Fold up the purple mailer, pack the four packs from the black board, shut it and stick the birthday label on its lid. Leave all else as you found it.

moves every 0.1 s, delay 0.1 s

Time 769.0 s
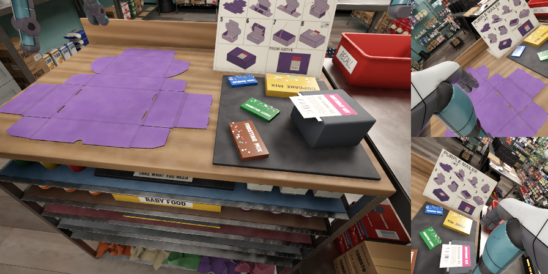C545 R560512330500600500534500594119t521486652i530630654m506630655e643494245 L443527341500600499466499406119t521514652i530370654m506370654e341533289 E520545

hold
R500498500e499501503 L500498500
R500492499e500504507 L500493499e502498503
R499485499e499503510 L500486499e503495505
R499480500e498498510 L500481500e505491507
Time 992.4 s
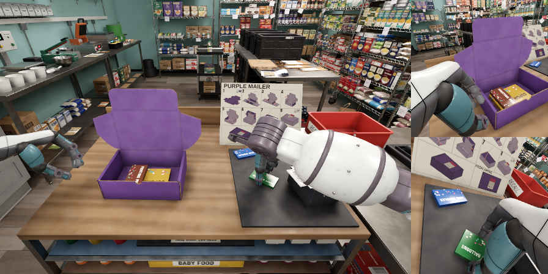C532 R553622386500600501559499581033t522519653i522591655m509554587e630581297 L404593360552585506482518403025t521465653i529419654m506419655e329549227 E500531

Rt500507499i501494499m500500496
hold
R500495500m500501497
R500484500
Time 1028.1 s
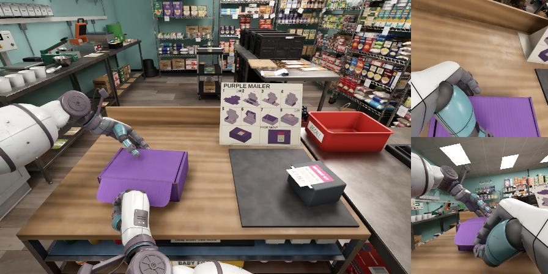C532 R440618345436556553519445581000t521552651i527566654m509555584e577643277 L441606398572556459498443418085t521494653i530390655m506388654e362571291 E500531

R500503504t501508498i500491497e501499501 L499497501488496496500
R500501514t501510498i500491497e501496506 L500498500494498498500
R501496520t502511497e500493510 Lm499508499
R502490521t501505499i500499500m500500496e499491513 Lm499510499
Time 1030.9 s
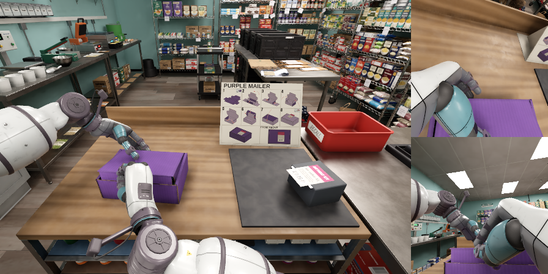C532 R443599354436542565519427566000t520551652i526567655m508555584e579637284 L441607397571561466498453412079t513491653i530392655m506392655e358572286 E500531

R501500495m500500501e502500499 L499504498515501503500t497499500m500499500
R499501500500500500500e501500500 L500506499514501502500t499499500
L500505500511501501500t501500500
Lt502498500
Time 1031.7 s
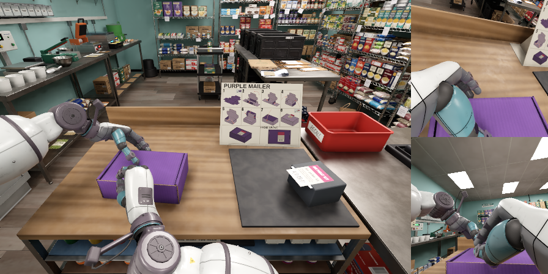C532 R443599353436542565519427566000t520551652i526567655m508555585e579637284 L441608397568569476497470405083t519494653i530392655m506391655e355573281 E500531

hold
R500501500 Lt501495501
hold
hold
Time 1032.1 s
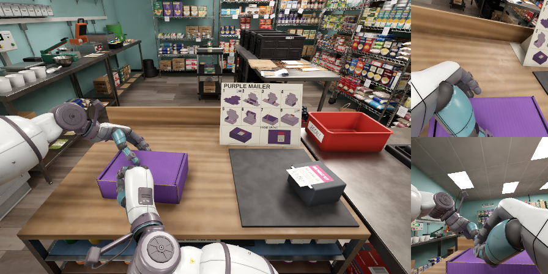C532 R443599353436542565519427566000t520551652i526567655m508555585e579637284 L441609397568569477497470405082t521494653i530392655m506391655e355573281 E500531

Lt500495500
hold
R501500501499499499500 L500500501
R508495502496497494500 L500492503
R516490503492496489500i500499500 L500482506t499495500
R520488503490495486500t501496500i500504500m500500502e526463530 L498475506502501501500t500501500e501488505
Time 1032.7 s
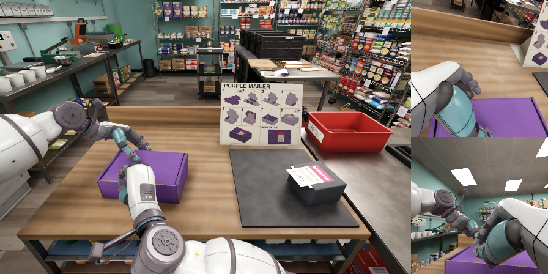C532 R447597354438551560511430571000t520551652i526568655m508555585e584632289 L441605398568569477498471404078t521489653i530392655m506391655e355572282 E500531

R519488502489494486500t501485501i499513501m500499506e526459531 L497476505502504501500t500499500i500502500m500502500e501488506
R519488501489493486500t501479501i498519501m500500507e524457529 L495480504504507501500t500496500i500505500m500505500
R518489502489493485500t500483500i497515500m500500505e522457527 L495487502505511502500t500496500i500505500
R519489503489494485500t500491500e519455526 L494492501506513503500t500496500i500505500m500505500
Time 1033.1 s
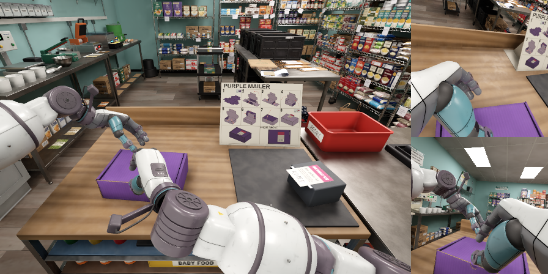C532 R455593354446571545490442581017t521532653i524585656m508554592e594614301 L439597399564573474488476404071t521486653i530396655m506395655e356569284 E500531

R519489503489494485500m500500501 L495496500506515503500t500496500i500505500m500505500
R521490504489494485500 L495499499507516503500i500505500m500505500
R524490504489494486500i499500500 L495498499507516503500t500497500i500505500m500505500
R528492505489494486500t500501500e521458511 L494498499507516503500t500497500i500505500m500505500
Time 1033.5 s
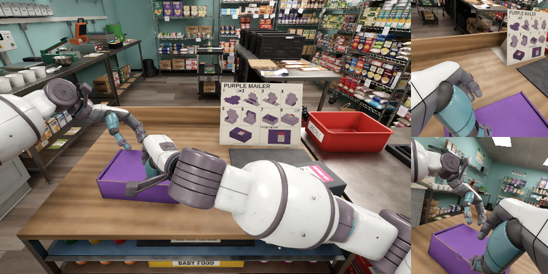C532 R465589355460587529473459587021t521529653i523587655m509554593e602596309 L436595398554578469467485407061t521483653i530402655m506401655e358569287 E500531

R531494507489494486500 L495498500507516504500t500496500i500505500m500506500
R534494509489494486500 L495498500506516504500t500496500i500505500m500505500
R536496510489494485500 L495498499506516503500t500496500i500505500m500506500
R535496510489494485500 L495497499507516503500t500496500i500505500m500506500
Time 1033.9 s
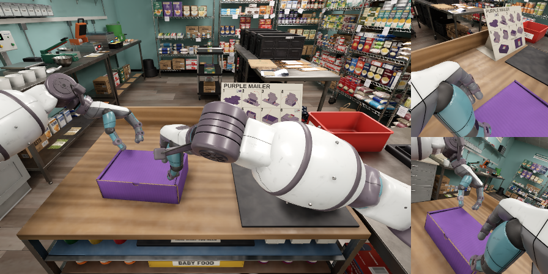C532 R480587357478597512458480589020t521530653i522587655m509554593e611581311 L433595398542584466446493416049t521478653i529409655m506408655e362569291 E500531

R535496509489494486500e514470502 L494498499507516503500t500496500i500505500m500506500
R535496508490494486500e513472501 L495498498507516503500t500496500i500505500m500506500
R535497509490493486500e511477500 L495498498506516504500t500495500i500505500m500506500
R534499508491492487500e509480499 L495498499506516504500t500495500i500505500m500506500
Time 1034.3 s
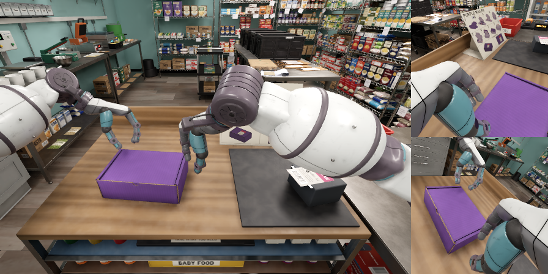C532 R496586360498600496448502585020t521530653i522587655m509554593e616570311 L431594397529590467428498431037t521473653i529415655m506416655e365569295 E500531

R533500507492490488500 L495499499507516503500t500495500i500505500m500506500
R531501506494488490500 L495498498507516503500t500495500i500505500m500506500
R529502505495486491500 L495497498507516504500t500495500i500505500m500506500
R529503503496485492500 L495498498506516504500t500495500i500505500m500506500
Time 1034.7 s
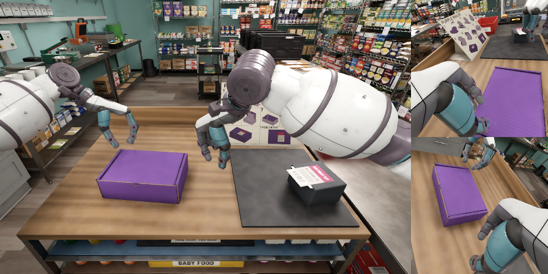C532 R511586362515598488435519574020t521530653i522587655m509554593e621565310 L428594397517594472413501450024t522467654i529422655m506424655e368567298 E500531

R528503503496484493500 L495498498506516504500t500495500i500505500m500506500
R528503503497484493500 L495498498507516503500t500494500i500505500m500506500e504493505
R528503503497484493500 L494498498506514503500t500494500i500505500m500506500
R527503502496484493500 L496499499503509502500t500494500i500506500m500506500
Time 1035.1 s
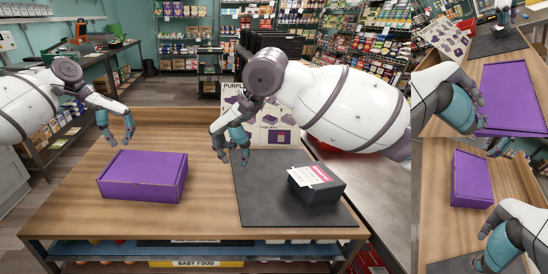C532 R524588364528595489422529555020t521530653i522587655m509554593e625563307 L425593396507598479404501471010t522460654i529428655m506432655e369565300 E500531

R527504502496484493500 Lt500494500i500506500
R528504503497484492500 Lt500494500i500506500
R528504503498485492500 L500500500t499494500
R528504501499486490500 Lt499494499
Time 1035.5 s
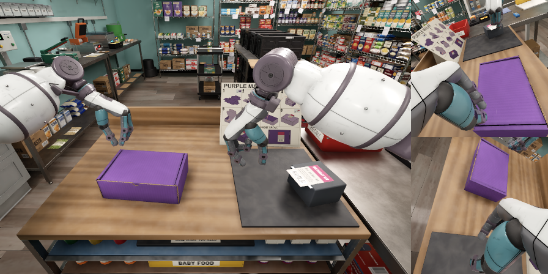C532 R537589365540591493415540534020t521530653i522587655m509554593e628561305 L425593396506598479403500474000t522453654i529435655m506436655e370565300 E500531

R529504501500488488500e506490497 Lt500496499i500503499m500501499
R528504501501489487500e505487498 Lt501489496i500508497m500503498
R528504502502490486500 Lt502481492i500514494m500506496
R528505501503491485500 Lt502487495i500510496m500504498
